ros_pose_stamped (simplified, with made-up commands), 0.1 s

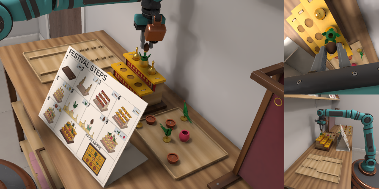R 751 260 1012, 0 0 -100, 100 3 0, 24. Base. Camera 457 -769 1543, 23 78 -59, 97 -21 10
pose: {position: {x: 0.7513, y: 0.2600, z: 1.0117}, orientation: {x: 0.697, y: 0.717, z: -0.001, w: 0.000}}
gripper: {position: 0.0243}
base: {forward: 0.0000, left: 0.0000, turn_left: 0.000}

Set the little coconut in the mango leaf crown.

pose: {position: {x: 0.7524, y: 0.2720, z: 0.9978}, orientation: {x: 0.698, y: 0.716, z: 0.001, w: -0.002}}
gripper: {position: 0.0001}
base: {forward: 0.0002, left: 0.0001, turn_left: 0.000}
